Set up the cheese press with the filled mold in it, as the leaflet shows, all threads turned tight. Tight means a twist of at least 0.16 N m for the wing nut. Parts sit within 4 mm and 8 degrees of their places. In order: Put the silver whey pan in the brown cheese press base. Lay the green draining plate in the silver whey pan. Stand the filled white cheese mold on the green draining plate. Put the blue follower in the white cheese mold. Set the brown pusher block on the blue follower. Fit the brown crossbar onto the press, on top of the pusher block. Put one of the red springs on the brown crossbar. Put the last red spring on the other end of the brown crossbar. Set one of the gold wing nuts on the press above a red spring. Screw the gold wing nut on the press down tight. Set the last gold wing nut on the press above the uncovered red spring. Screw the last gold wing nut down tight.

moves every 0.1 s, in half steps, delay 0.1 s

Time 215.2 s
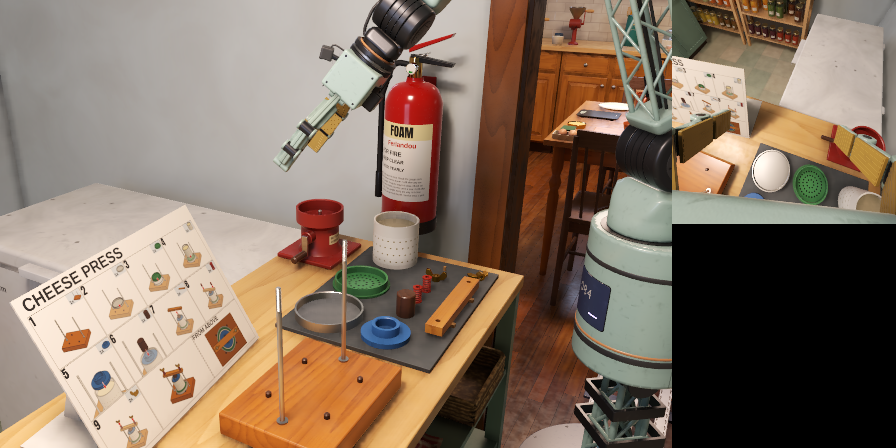C522 R483593572441580511527507596176e620449588

hold
hold
hold
R504514494500502500500
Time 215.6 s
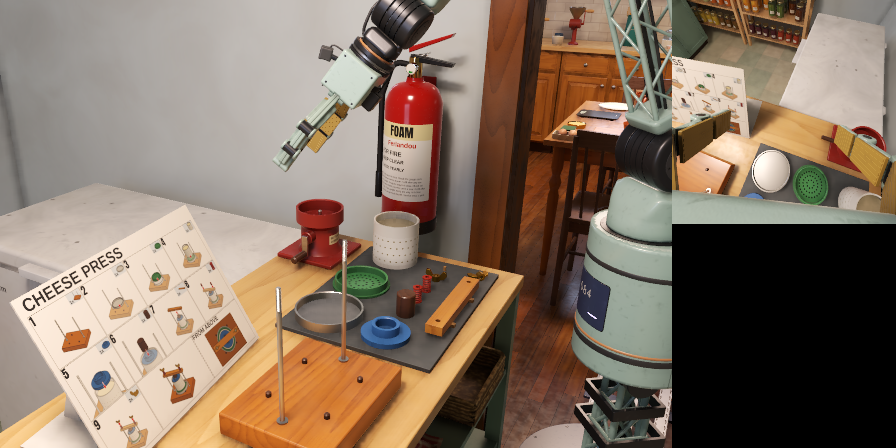C522 R483593573441580510527508596176e620449588

R509530486502504502495
R511546478504506504500
R515554475506508504500
R517562475506512504496
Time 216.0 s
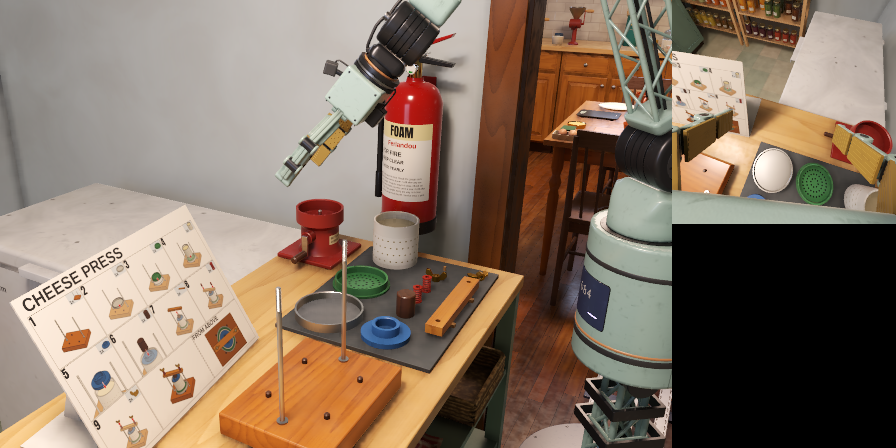C522 R485601569440579513530507595171e617451585

R521572475506514506500
R523576473508516508496
R527582473510522510500
R533590473512526511500
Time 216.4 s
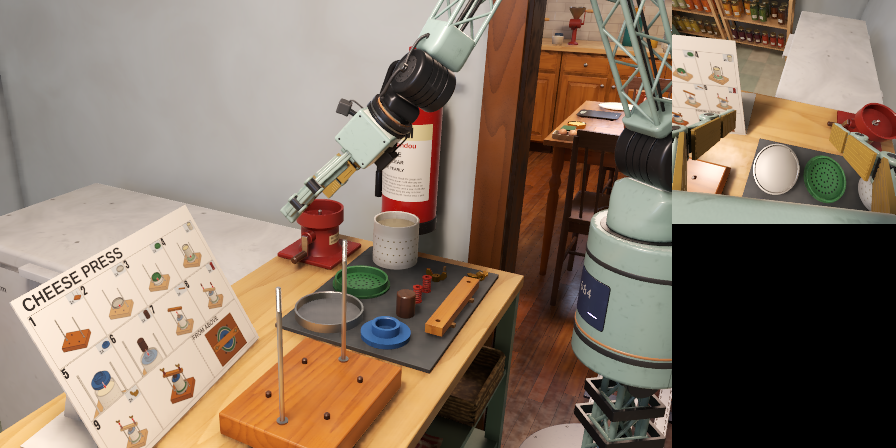C522 R490617564438575524541504591163e608457574

R535592474513528513500
R535590476513530513500
R535588478513530513500
R535586480514528511497
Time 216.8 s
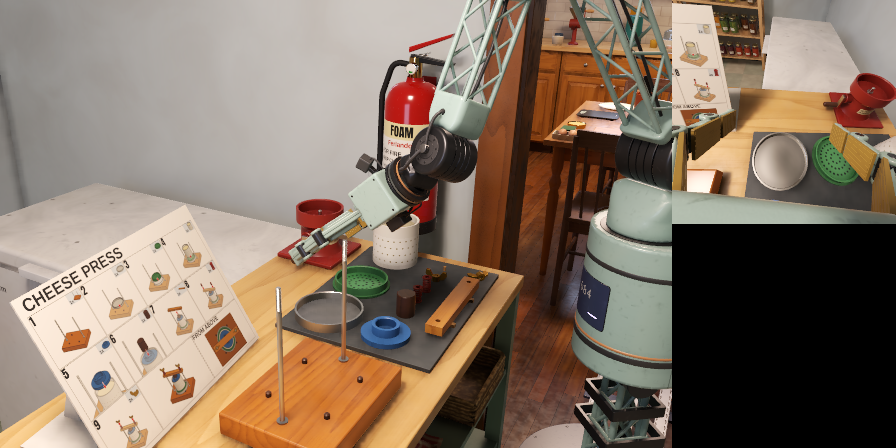C522 R498637558439566544559502581163e594472552

R527568483512522509500
R519542489508514504500
R510520494504506502500
R504510498
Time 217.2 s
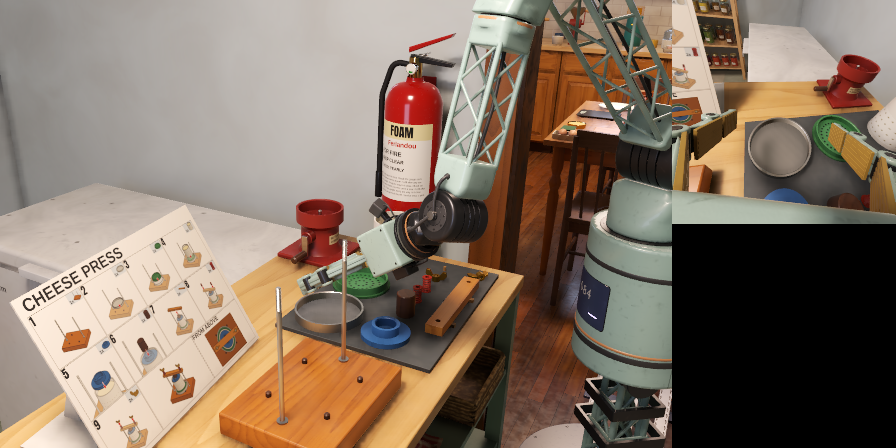C522 R503649555442558557570500571160e585489533

R502506500500502500500
hold
hold
hold
